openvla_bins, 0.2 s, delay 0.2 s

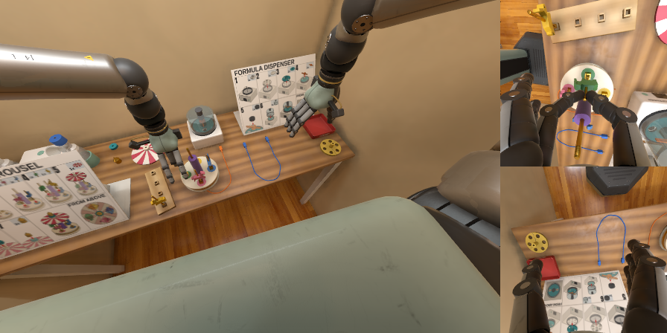R 201 -142 554, 0 52 86, -96 23 -14, 126, tips 0 -75 145, 23 74 147, 0 74 147, -23 74 147. L -268 -22 611, 1 60 80, -32 -76 57, 0, tips 0 13 144, 23 -81 144, 0 -5 146, -23 -78 145. Base. Camera 669, 0 -51 -86

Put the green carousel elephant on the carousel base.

128 128 128 128 128 128 255 128 128 128 128 128 128 128 128 128 128 128 128 128 130 131 128 128 128 0 128 128 128 128 128 128 128 128 128 128 128 128 128 128 128
